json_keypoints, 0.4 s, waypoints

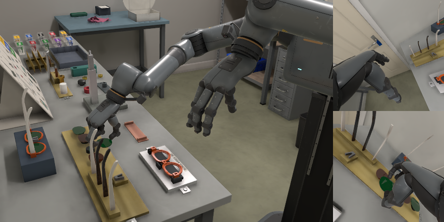R 644 -407 53, -1 -1 -100, 100 -7 -1, 22, tips 17 19 108, 26 72 109, 6 44 67, -13 41 59. L 583 -19 291, 0 0 -100, -100 0 0, 96, tips 17 13 122, 29 -106 123, 6 -107 125, -18 -107 121. Camera 1063 381 618, -58 -67 -46, -76 64 2
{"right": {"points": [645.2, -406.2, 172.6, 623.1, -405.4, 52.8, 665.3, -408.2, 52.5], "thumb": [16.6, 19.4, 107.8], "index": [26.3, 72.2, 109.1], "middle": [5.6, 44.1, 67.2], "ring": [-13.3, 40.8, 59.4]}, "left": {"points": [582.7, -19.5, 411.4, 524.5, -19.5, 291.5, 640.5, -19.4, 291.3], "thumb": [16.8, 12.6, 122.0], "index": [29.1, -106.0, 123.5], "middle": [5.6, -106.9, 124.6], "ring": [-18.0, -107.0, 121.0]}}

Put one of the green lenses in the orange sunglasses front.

{"right": {"points": [576.8, -330.0, 172.3, 562.2, -327.9, 52.5, 589.4, -332.0, 52.2], "thumb": [17.2, 23.0, 106.9], "index": [26.3, 67.9, 107.9], "middle": [5.6, 44.1, 65.5], "ring": [-13.3, 41.6, 58.8]}, "left": {"points": [582.7, -19.4, 411.6, 524.6, -19.5, 291.7, 640.6, -19.4, 291.6]}}
